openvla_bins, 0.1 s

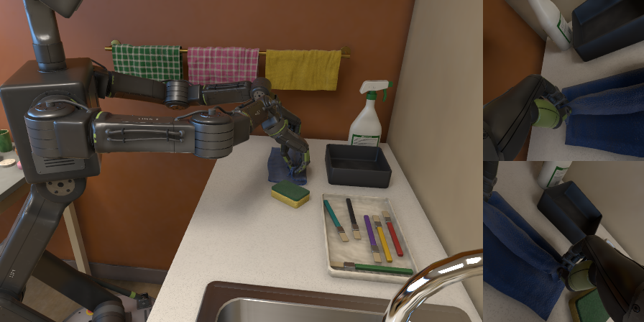R 159 19 1123, -1 89 46, 100 -2 7, 0, tips 16 46 120, 18 62 125, 3 59 125, -12 54 121, -28 56 109. L 169 -67 1290, 0 89 46, -97 11 -22, 0, tips 19 -45 122, 19 -60 127, 4 -54 125, -13 -50 122, -27 -52 109. Base. Camera 1483, 0 -89 -46

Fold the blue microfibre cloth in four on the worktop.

125 127 128 128 126 127 0 128 128 128 128 128 128 128 128 128 128 128 128 128 128 128 128 127 128 128 128 128 0 128 128 128 128 128 128 128 128 128 128 128 128 128 128 128 128 128 128
